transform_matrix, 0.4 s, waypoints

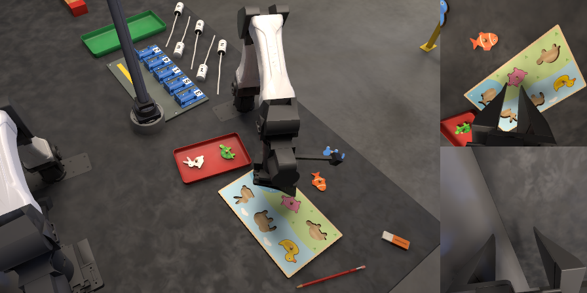R 397 -296 970, -4 -3 -100, -6 100 -3, 75. L 423 241 919, 9 10 -99, 79 -62 1, 26. Camera 751 -123 1697, -54 26 -80, 44 90 0
right matrix: -0.997 -0.061 -0.042 0.397 -0.060 0.998 -0.030 -0.296 0.043 -0.028 -0.999 0.970; gripper: 0.075
left matrix: 0.613 0.785 0.090 0.423 0.779 -0.619 0.097 0.241 0.132 0.011 -0.991 0.919; gripper: 0.026

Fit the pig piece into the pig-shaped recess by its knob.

right matrix: -0.997 -0.061 -0.041 0.397 -0.060 0.998 -0.031 -0.296 0.043 -0.028 -0.999 0.970
left matrix: 0.614 0.782 0.104 0.385 0.777 -0.623 0.093 0.246 0.137 0.024 -0.990 0.965
